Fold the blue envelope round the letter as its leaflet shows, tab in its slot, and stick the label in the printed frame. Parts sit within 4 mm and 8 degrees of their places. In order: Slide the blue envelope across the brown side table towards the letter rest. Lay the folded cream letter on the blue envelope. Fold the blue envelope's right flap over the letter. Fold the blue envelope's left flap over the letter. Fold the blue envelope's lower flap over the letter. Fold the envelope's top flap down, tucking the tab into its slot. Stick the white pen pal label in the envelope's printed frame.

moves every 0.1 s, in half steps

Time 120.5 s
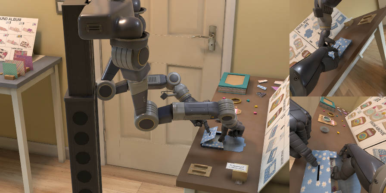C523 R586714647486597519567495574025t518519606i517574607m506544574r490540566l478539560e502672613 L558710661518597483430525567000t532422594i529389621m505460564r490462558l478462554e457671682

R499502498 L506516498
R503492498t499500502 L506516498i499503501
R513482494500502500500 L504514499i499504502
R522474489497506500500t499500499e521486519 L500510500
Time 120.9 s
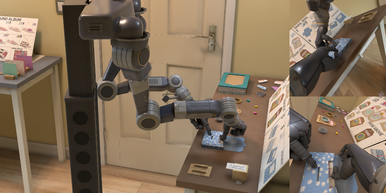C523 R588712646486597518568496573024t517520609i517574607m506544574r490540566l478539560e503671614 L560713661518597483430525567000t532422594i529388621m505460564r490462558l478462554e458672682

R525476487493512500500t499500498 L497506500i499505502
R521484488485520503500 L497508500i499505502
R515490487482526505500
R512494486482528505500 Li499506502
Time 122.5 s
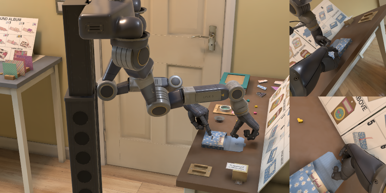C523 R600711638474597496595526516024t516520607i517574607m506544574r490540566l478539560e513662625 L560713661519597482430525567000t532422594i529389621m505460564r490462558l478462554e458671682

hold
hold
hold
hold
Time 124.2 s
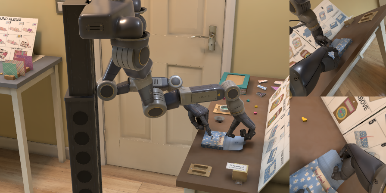C523 R597711638475597496595525516026t516520607i516576609m506544574r490540566l478539560e509664625 L560713661519597482430526567000t532422594i529390621m505460564r490462558l478462554e458671682

R490476502
R488476504
R485476503i500495498
R482476505i501495498
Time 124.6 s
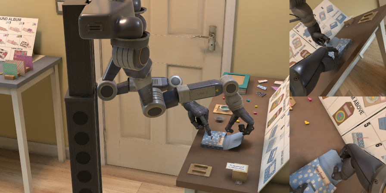C523 R595705639475597496596525515025t516519607i516576608m506544574r490540566l478539560e508664626 L560713661519597482430526567000t532422594i529391622m505460564r490462558l478462554e458671682

R477480506i501495498 Li498508502
R475482506 Li498507502
R473486507
R476490505
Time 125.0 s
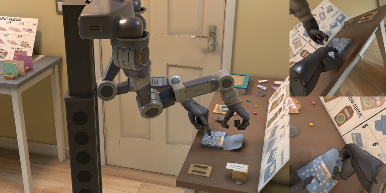C523 R590701640475597496596525516023t516519607i517571606m506544574r490540566l478539560e504665625 L560713661519597482430526567000t532422594i528391621m505460564r490462558l478462554e458671682

R496492498i499502501
R519496492
R532500487 Li499507503
R535506480i500501501
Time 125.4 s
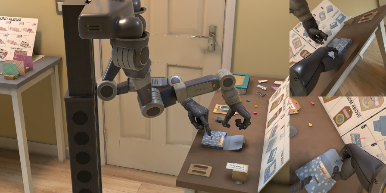C523 R593700639475597496595526516024t516520607i517573607m506544574r490540566l478539560e507664626 L560713661519597482430526567000t532422594i528391621m505460564r490462558l478462554e458671682

R533516474
R528524470500500497500e518498497 Li499507502
R519530472e505502494 Li499506502
R512534475499500496500
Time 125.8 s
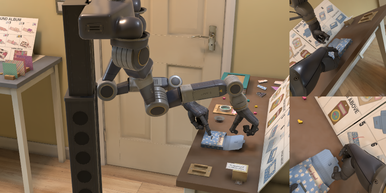C523 R599705633476597496596525516024t516520607i517574608m506544574r490540566l478539560e511663625 L560713661519597482430526567000t532422594i529391622m505460564r490462558l478462554e458671682

R506530481499500496500
R501522487500500497500 Li499506502
R500512493
R499506496
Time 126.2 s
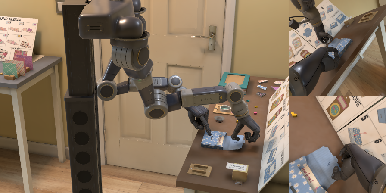C523 R600710631477597496596523516024t516520607i517574608m506544574r490540566l478539560e511664623 L560713661519597482430526567000t532422594i529390622m505460564r490462558l478462554e458671682

hold
hold
hold
R494506499
R490512500 Li499506501
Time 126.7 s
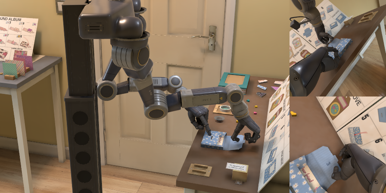C523 R600711630477597496596523516024t516520607i517574608m506544574r490540566l478539560e510665623 L560713661519597482430526567000t532422594i529390622m505460564r490462558l478462554e458671682

R487512502
R485508503502500499500
R485506503501500494500 Li498507502
R487504502502502489500
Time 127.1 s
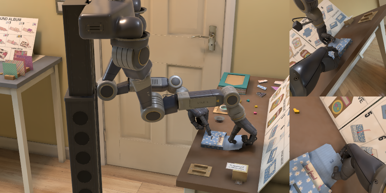C523 R597714631479598496596521516024t516520607i517574608m506544574r490540566l478539560e506667621 L560713661518597482430525567000t532422594i529390621m505460564r490462558l478462554e458671682

R491504501503500483500 Li498508503
R494506499503500480500
R497506500504500478500 Li499508503
R497506500504500478500 Li499507503
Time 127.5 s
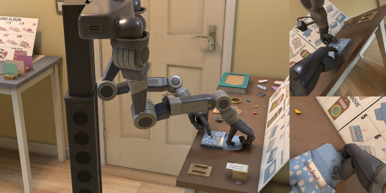C523 R596715631491600498598509516024t516520607i517574608m506544574r490540566l478539560e498671614 L560713661518597482430526567000t532422594i528391621m505460564r490462558l478462554e458671682

R497504500504500478500i500500499
R496504501504500478500 Li499506503
R494502502503500483500t501500501
R492498503503500490500
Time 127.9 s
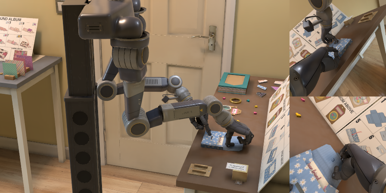C523 R596715631508600501598492516024t515520606i516575608m506544574r490540566l478539560e492675606 L560713661519597482430526567000t532422594i528390622m505460564r490462558l478462554e458671682

R490500502501500502500i500498499
R490500502498500511500t502498501
R491500504495500518500t501500500e518488539
R492498503496500522500t500499500i500498500 Li500507501
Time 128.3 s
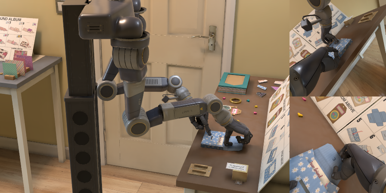C523 R595715632502600500599498516025t517520607i516576608m506544574r490540566l478539560e493674609 L560713661519597482430526567000t532422594i529390622m505460564r490462558l478462554e458671682

R494500502497500524500t499500500
R495500503496498522500 Li500505501
R497498502497498517500i501495500 Li499505501
R497494502498498514500i501495499 Li499504502
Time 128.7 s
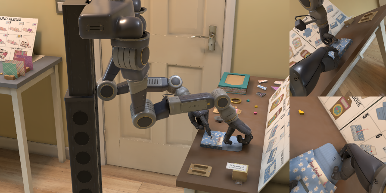C523 R594714632487599498598513516026t516520607i516577608m506544574r490540566l478539560e499670616 L560713661519597482430526567000t532422594i529392621m505460564r490462558l478462554e458671682

R498486501498496511500i501494499
R501478502498494511500 Li498504502
R504478502497490510500i501494499 Li498504501
R507480500499486508500i501495499
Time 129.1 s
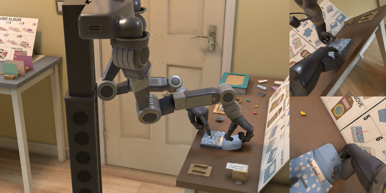C523 R594710632479598496596521519024t516520607i516573608m506544574r490540566l478539560e505668620 L560713661519597482430526567000t532422594i529391622m505460564r490462558l478462554e458671682

R510486500500476503500 Li499503501
R512492499500468497500 Li499504502
R513494498502464496500i499502500
R513494498504464495500i499503501
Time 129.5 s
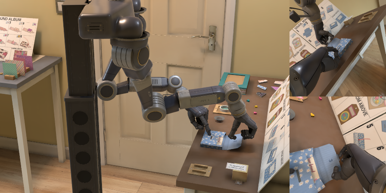C523 R597708632481598491589521540022t516520607i517570607m506544574r490540566l478539560e509666620 L560713661519597482430526567000t532422594i529391621m505460564r490462558l478462554e458671682

R513496498504464495500i499503501 Li499504502
R512496499502464496500i500502500
R512496499502466496500e523492501 Li499503501
R510498498505466497500e523490501
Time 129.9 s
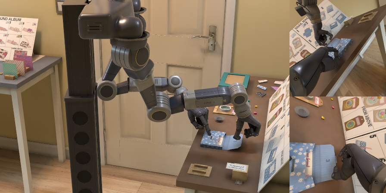C523 R600708632486598489575518563024t516520607i517574608m506544574r490540566l478539560e514665620 L560713661519597482430526567000t532422594i529391622m505460564r490462558l478462554e458671682

R509500499507466495500
R509504499509466496500
R509504499509466496500
R509504499509466496500
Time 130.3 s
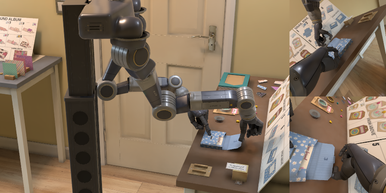C523 R603708632492599492556511582024t516520607i517574607m506544574r490540566l478539560e520663618 L560713661519597482430526567000t532422594i529391621m505460564r490462558l478462554e458671682

R507506500510466498500
R507506500510466498500 Li499503501
R507508500509468496500
R506510498508474497500
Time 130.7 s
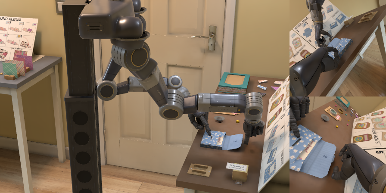C523 R605710632495600498534504594024t516520607i517574607m506544574r490540566l478539560e526661615 L560713661519597482430526567000t532422594i529391621m505460564r490462558l478462554e458671682

R503510498506486498500 Li499502501
R499510498
R497508500500500500500
hold
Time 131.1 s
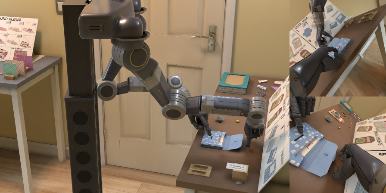C523 R605712632496600500527501596024t516520607i517574607m506544574r490540566l478539560e528660614 L560713661518597482430526567000t532422594i529390621m505460564r490462558l478462554e458671682

R500502500
Li499504502
hold
hold
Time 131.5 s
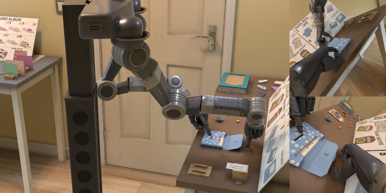C523 R605712632496600500528501596024t516520607i517574607m506544574r490540566l478539560e528660614 L560713661519597482430526567000t532422594i529390621m505460564r490462558l478462554e458671682

R496494498497508500500
R493490497493518500500 Li499503501
R492488499491526501500
R490484500488532501500
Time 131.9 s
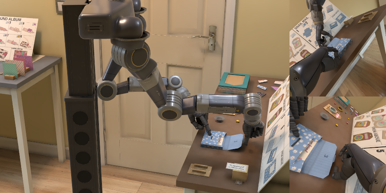C523 R604710632495600495542506591024t516520607i517574607m506544574r490540566l478539560e524662615 L560713661519597482430526567000t532422594i528389621m505460564r490462558l478462554e458671682

R490484500488534501500e469508519 Li499504501
R492488499490534502500
R493494497493534505500
R493498497495534506500 Li500505502
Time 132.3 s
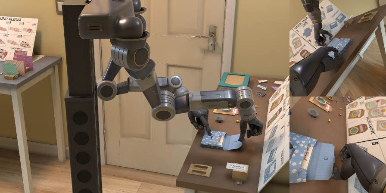C523 R602708631491599490564514576024t516520607i517574607m506544574r490540566l478539560e518664618 L560713661518597482430525567000t532422594i528389621m505460564r490462558l478462554e458671682

R494500499496534505500
R494500499495534503500
R492502499496534505500
R493502497496536505500
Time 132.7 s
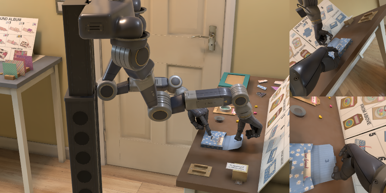C523 R601709631484598490581518556024t516520607i517574607m506544574r490540566l478539560e514665620 L560713661519597482430526567000t532422594i529390621m505460564r490462558l478462554e458671682

R493502497496536505500
R494502499496534505500 Li499505502
R494502499496534505500
R494504499496532505500
